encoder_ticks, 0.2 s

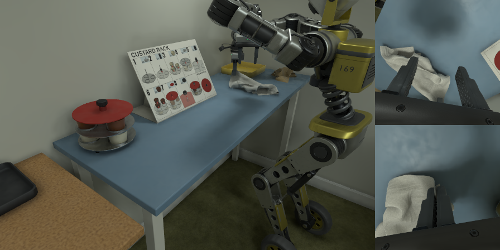R joints 100 12 -110 68 -74 78 13, 532 -57 63, 0 0 -100, 63 -77 0, 2. L joints 129 45 -108 126 -63 74 23, 332 112 194, 7 -16 -98, 79 61 -4, 56. Torso joints 350. Base. Camera -343 1077 463, 66 -59 -46, -66 -75 0
3184,2187,798,2817,1203,2931,2193,2,3519,2559,823,3484,1329,2886,2314,56,350,0,0,2048

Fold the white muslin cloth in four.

3215,2202,814,2844,1218,2960,2194,2,3509,2619,830,3511,1306,2850,2283,56,350,0,0,2048
